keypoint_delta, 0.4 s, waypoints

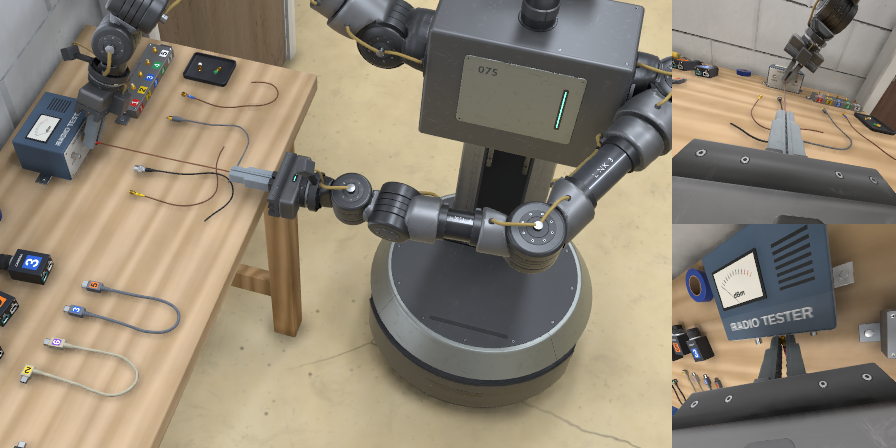R -433 1308 1172, -34 90 -28, 26 37 89, 8. L -167 1311 1092, -96 1 27, 27 1 96, 0. Camera 1358, 0 80 60, 100 0 0

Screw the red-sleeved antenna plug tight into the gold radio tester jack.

R512525536477434426481472436 L501501500501498504499498496
